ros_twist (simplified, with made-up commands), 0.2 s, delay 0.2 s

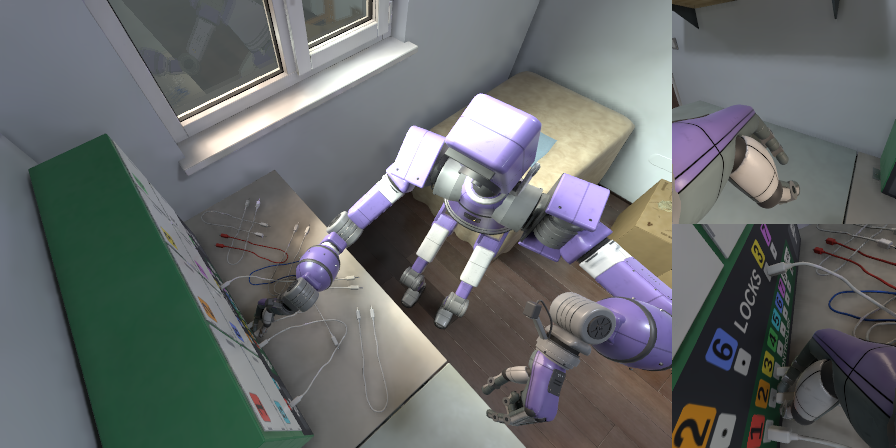R 695 -359 53, 80 1 -59, -29 -87 -41, 1, tips 4 37 123, 16 60 126, 7 45 63, -10 43 56. L 540 202 302, 43 -44 -79, -85 -50 -19, 13, tips 15 -27 124, 15 -67 125, 6 -44 74, -10 -40 66. Base. Camera 717 35 1006, -40 -37 -84, -59 81 -7

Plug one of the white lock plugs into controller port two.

right_twist: {linear: {x: 0.000, y: 0.000, z: 0.000}, angular: {x: 0.00, y: 0.00, z: 0.00}}
right_gripper: {position: 0.009}
right_thumb: {thumb_x: 0.042, thumb_y: -0.025, thumb_z: 0.005}
right_index: {index_x: -0.005, index_y: 0.018, index_z: -0.006}
right_middle: {middle_x: 0.000, middle_y: -0.015, middle_z: 0.021}
right_ring: {ring_x: 0.000, ring_y: -0.011, ring_z: 0.027}
left_twist: {linear: {x: 0.000, y: 0.000, z: 0.000}, angular: {x: 0.00, y: 0.00, z: 0.00}}
left_gripper: {position: 0.013}
left_thumb: {thumb_x: 0.000, thumb_y: 0.000, thumb_z: 0.000}
left_index: {index_x: 0.000, index_y: 0.000, index_z: 0.000}
left_middle: {middle_x: 0.000, middle_y: 0.000, middle_z: 0.000}
left_ring: {ring_x: 0.000, ring_y: 0.000, ring_z: 0.000}
cmd_vel: {linear: {x: 0.000, y: 0.000}, angular: {z: 0.00}}
